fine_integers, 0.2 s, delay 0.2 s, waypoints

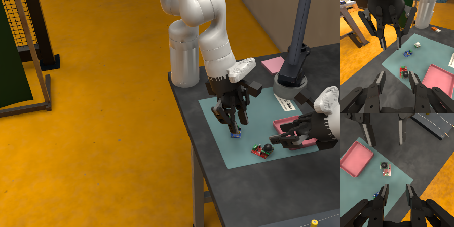R 322 -67 116, 9 34 -94, 97 -25 0, 38. L 328 52 119, -14 -79 -60, -97 22 -7, 52. Camera 1169 179 894, -68 -35 -65, -42 91 -5
32191,-6679,11555,-22820,-17757,-4174,3827,32785,5169,11857,14292,-18535,7922,5195

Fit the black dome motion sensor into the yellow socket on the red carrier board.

32402,-6739,11780,-22754,-17739,-4220,3827,32997,5325,12032,14301,-18577,7987,5194
